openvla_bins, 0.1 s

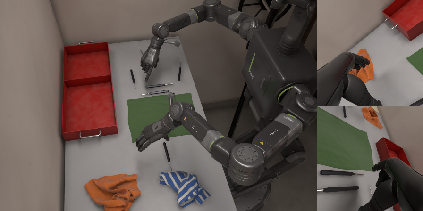R -41 -169 1582, -13 65 75, -38 67 -64, 72, tips 15 -12 123, 15 105 124, 6 44 75, -10 40 66, -21 39 59. L -21 145 1246, 0 62 79, 98 -15 11, 96, tips 15 12 123, 21 -106 124, 4 -106 125, -13 -107 122, -28 -104 102. Base. Camera 1234, 0 -62 -79

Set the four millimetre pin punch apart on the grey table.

134 135 123 131 119 111 190 128 128 128 128 128 128 128 128 128 128 128 128 128 128 128 128 128 128 128 128 128 255 128 128 128 128 128 128 128 128 128 128 128 128 128 128 128 128 128 128
